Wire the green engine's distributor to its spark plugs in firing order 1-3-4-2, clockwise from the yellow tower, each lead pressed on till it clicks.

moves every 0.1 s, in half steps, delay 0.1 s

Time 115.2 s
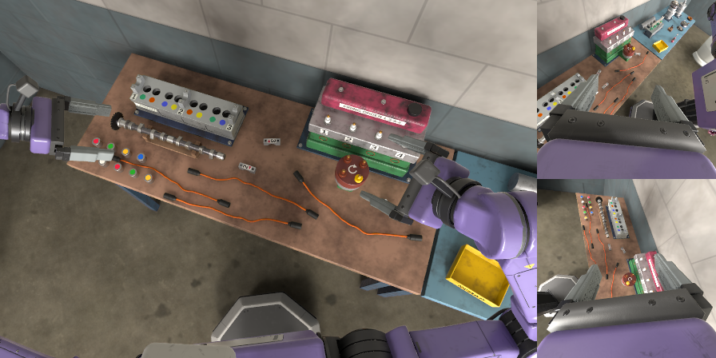C570 R538648317450564559542459581094e607678246 L411662342580558516524494403094e367638250

B567504564
L496498495 B565504562
B560503557
B552503549
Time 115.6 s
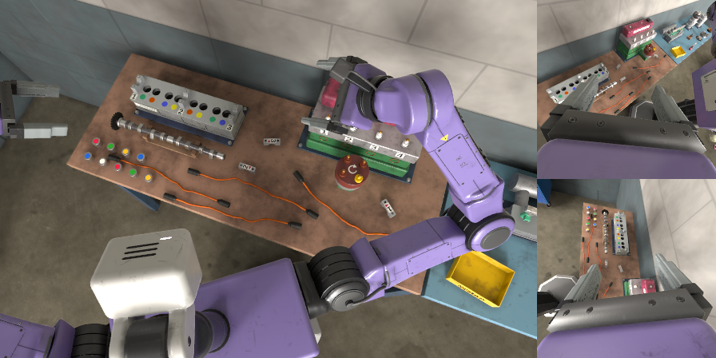C570 R512648354440564548527459587094e593678294 L383662355576558529540493409094e357638255

L502498495 B541502539
B528501526
R506496489 L507496492 B513501511
R511494486
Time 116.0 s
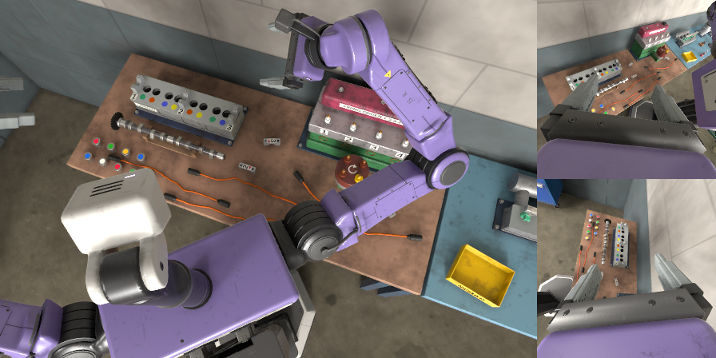C570 R493649372436564542518459590094e579678325 L365663361573558537549493413094e349638258

hold
hold
L499500503
hold
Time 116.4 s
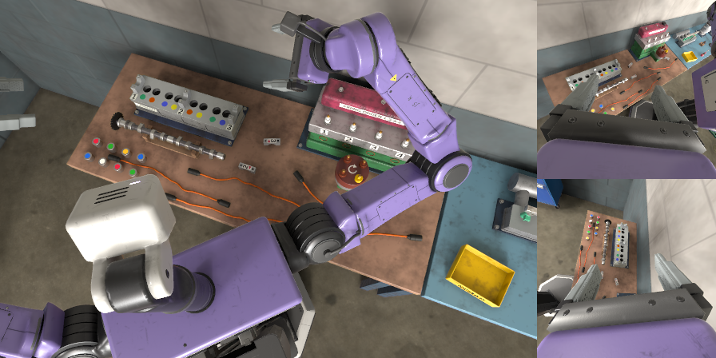C570 R496648370436564543518459589094e579678326 L367662359573558537549494413094e349638259

hold
R500500500
hold
hold
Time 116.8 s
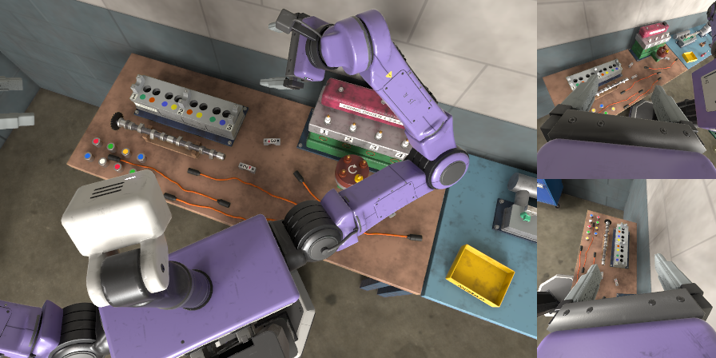C570 R495648371436564542518459589094e579678326 L366662360573558537549493413094e349638259

hold
hold
R485530496496502491460 L501520506515498493460
R475562487491506484460 L503540507528494490460
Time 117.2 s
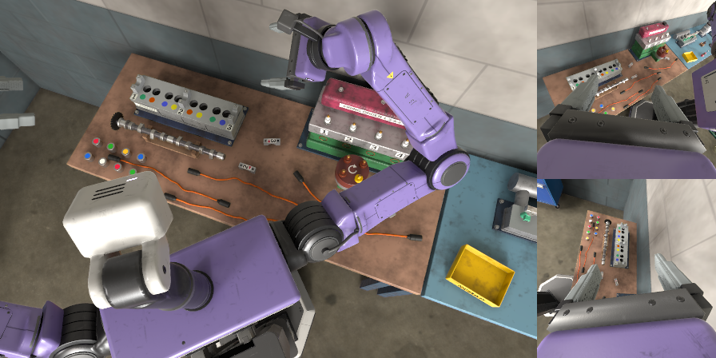C570 R495648371436564542518459589094e579678326 L366662360573558537549493413094e349638259

R463588481488508477460 L506558508542490486460
R458596479486510473471 L502564510544486487474
R456600480485510472500 L500568511545482489500
R456604480485510472500 L501568513542480492500
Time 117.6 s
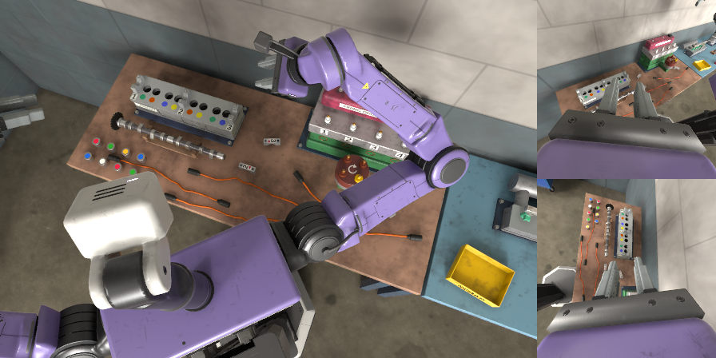C570 R489662368446574540517463591029e578677327 L367671361574542552554508416029e343643252

R458606479483510472500 L504572514540476497500
R460608479483510472500 L504574514538470501500
R459610477482510471500 L501576513535466504500
R456610476484510470500 L497578512531462506500
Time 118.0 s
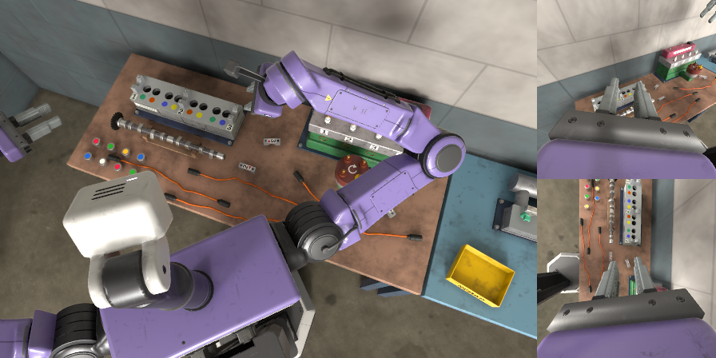C570 R482680365462585535517469593029e575674330 L368683364566526570565525429029e336653243

R455612474483510468500 L495582513526460510500
R456610476484510470500 L495582513521460513500
R464598479486508473500 L494574511513464514500
R471582480488506479500 L495562509507468515500
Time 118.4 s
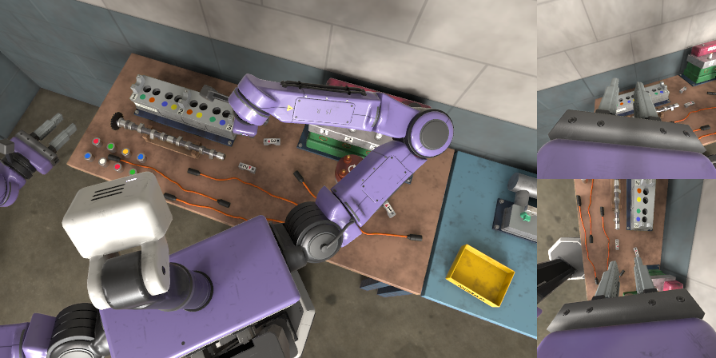C570 R474698361480594529517475595029e568667338 L368697366548517586577539449029e331667238

R477568482490506483500 L498554505504472514500
R477568482490506483500 L497556503500472515500
R474578481488508479500e434490549 L495566502495470518500e496564500
R469590479487508475500e417490555 L491574504490466522500
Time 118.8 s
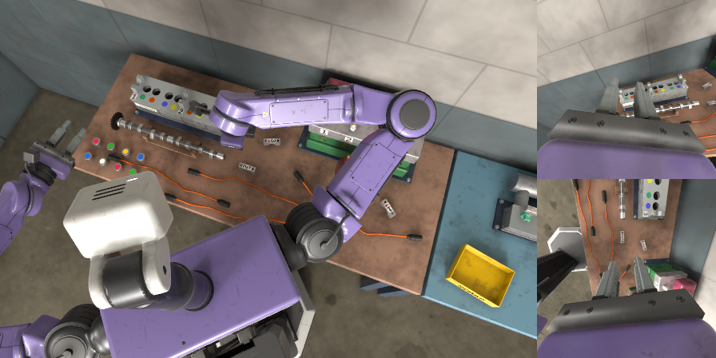C570 R471709358490597524518478596029e560662345 L368705367534518592581545462029e329680236

R465596476486510473500 L492578506486464524500
R465598476484510474500 L494580507483466525500
R467598475484510474500 L497582503477468526500
R470596476485508476500 L496582502469472525500
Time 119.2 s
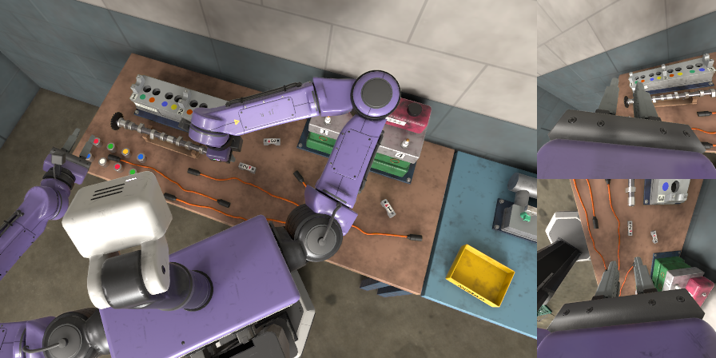C570 R465727354508599515521484596029e545661354 L366719368510529595580555475029e329685239

R472592477487508475500 L498582501465474524500
R472588477487508475500 L498580501462478523500e502488569
R475584478488508477500 L499578498460482522500
R476580480488508477500 L501576497457484521500
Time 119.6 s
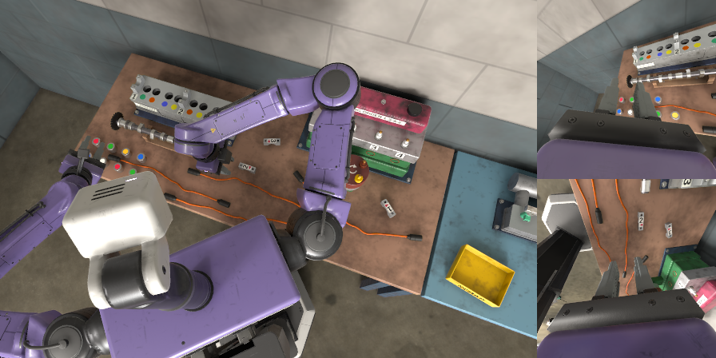C570 R460742351523597506524489596029e528664361 L366733368491547588575561475029e329684249

R478578481488508479500e421548515 L500574496455488518500
R478574481488508479500e426552511 L503570497455492516500
R481572482489508481500 L502568495454496514500
R481568482489508481500 L502564495453498512500
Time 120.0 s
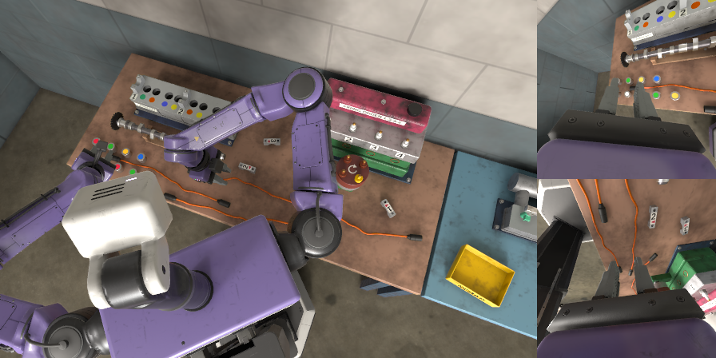C570 R456755347536593498527492596029e514671364 L366745368480565573571561464029e331681261

R482566484489506481500 L504564494452500510500
R482562484489506481500 L504562494451502509500
R485560485489506481500 L506562493450504507500
R485558487490508483500 L506558493451506504500
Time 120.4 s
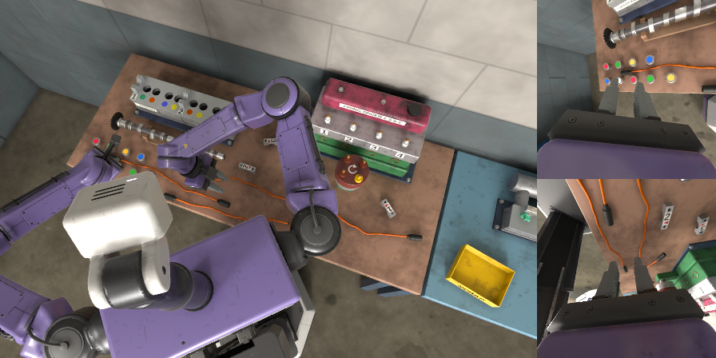C570 R453766345547588490530495595029e502679364 L366756367475581553567554448029e335678273

R488558488490508483500 L506558493452508500500
R488556488490506483500 L506556493453510497500
R488552488491506484500 L506554493453510497500
R489550490491506484500 L507552490454512494500
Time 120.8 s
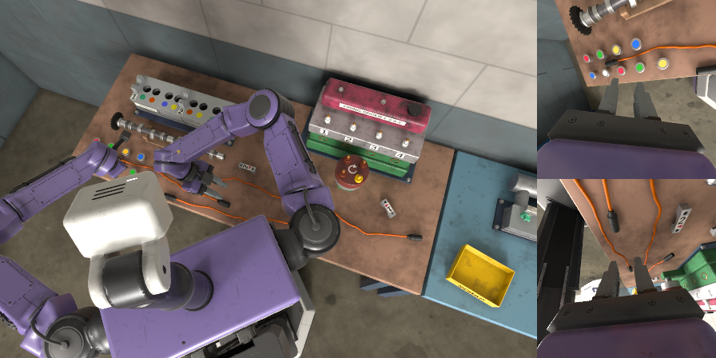C570 R451775343554583484533497594029e493687362 L367765366476592532564540434029e341678283

R491548491491506484500 L507550492453514493500
R494546492491506484500 L509550491454514490500
R494544492491506484500 L507548492456514489500
R495538494492506486500 L506544493460514489500
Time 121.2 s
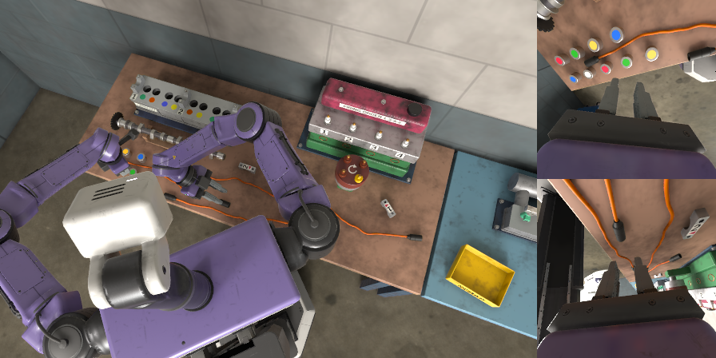C570 R449783341561576477536499593029e485694359 L368773365481598507560518422029e348681292

R496524495 L504528494473510493500
R498512496 L503514497
hold
hold
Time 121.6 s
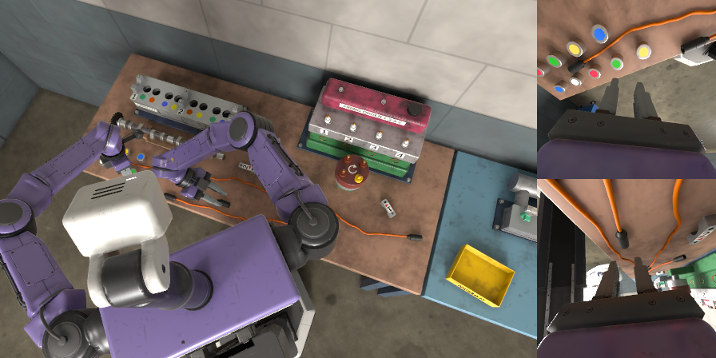C570 R449788340565571472539500592029e481699356 L369779364486598490555500417029e353686298

hold
R508514499499496498500
R514528498499494498500
R514538498
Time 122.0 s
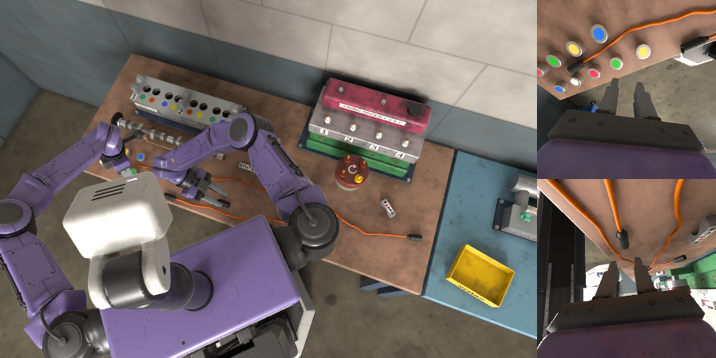C570 R449789340566571473538500593029e481699356 L369779364485598490555500417029e354686298

R508538499
R504538498
R502538499
R500536500
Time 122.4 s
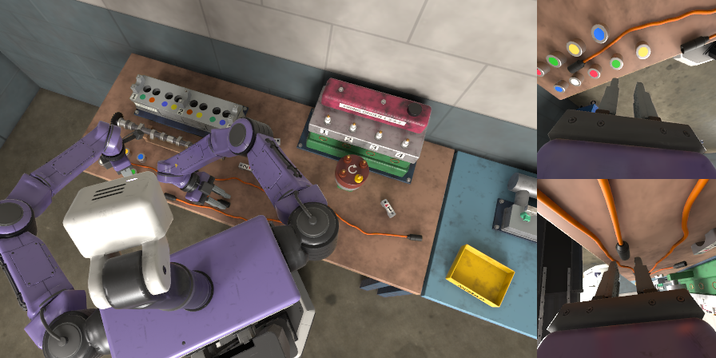C570 R451795340566570474536500593029e480703354 L369779364485598490555500417029e353686298

R500530500
R500524500
R500518500
hold
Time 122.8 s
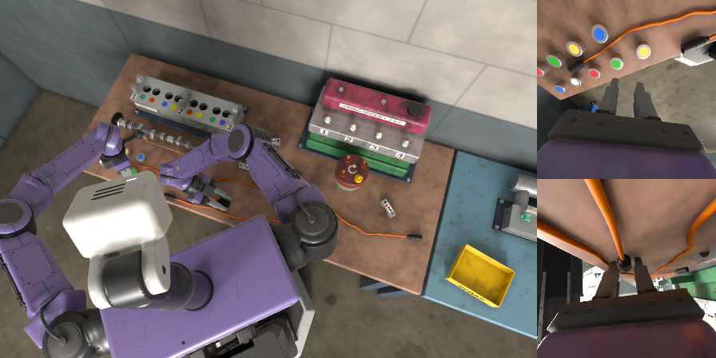C570 R451800340566570474536500593029e479707352 L369779364485598490555500417029e353686298

hold
hold
hold
R493504503
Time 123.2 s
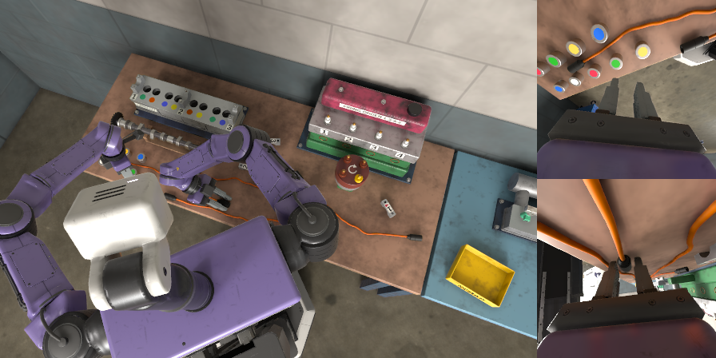C570 R451800340567570474536500593029e478708352 L369779363485598490555500417029e354686298

R487500506
R485498507
hold
hold
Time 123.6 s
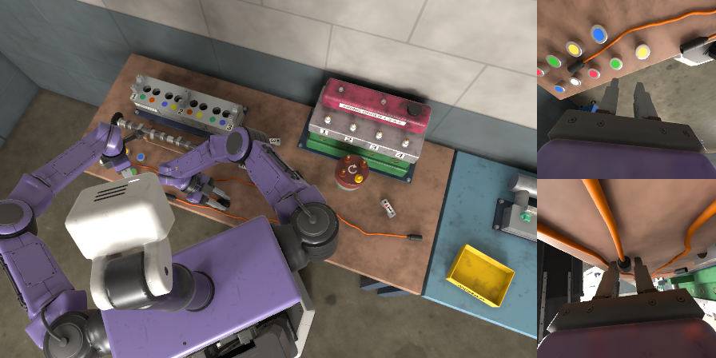C570 R449800341567570474536500593029e477708351 L369779364485598490555500417029e354686298

hold
hold
hold
hold
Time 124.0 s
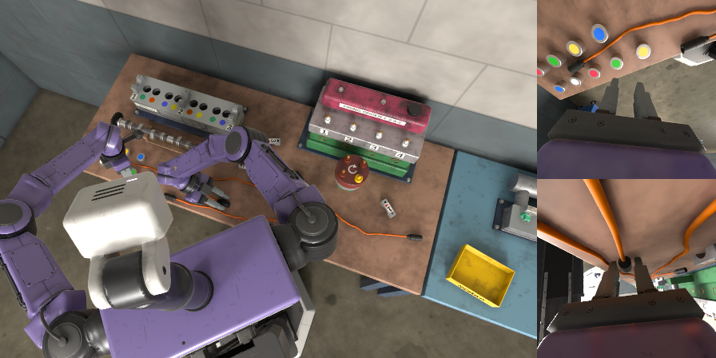C570 R449800341566570474536500593029e477708351 L369779363485598490555500417029e353686298

R500498500500500500471
R500496500
hold
hold
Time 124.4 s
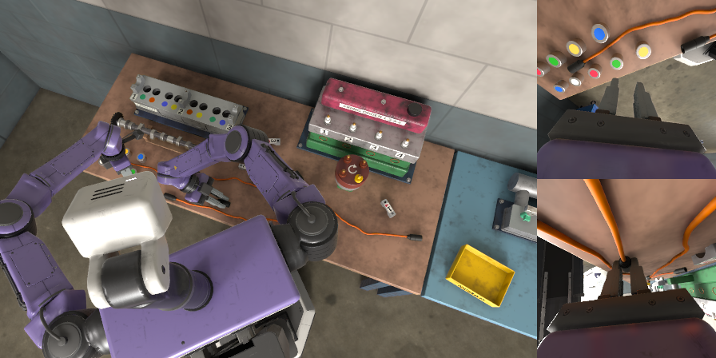C570 R449799341566570474536500593017e477707351 L369779364485598490555500417029e353686298

hold
hold
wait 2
R516482497500498500500 L509498500500506504500
R535468495500494500500 L520496500498512510500
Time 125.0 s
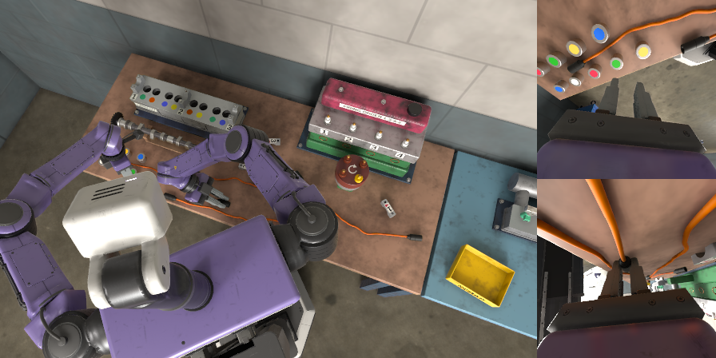C570 R449799341566570474536500593017e477707352 L369779364485598490555500417029e353686298

R558458494500490500500 L534494498497522517500
R578460494500490500500 L548490498495528524500
R591468492500488500500 L556490497495534528500
R598478493499488498500 L558490498495536528500
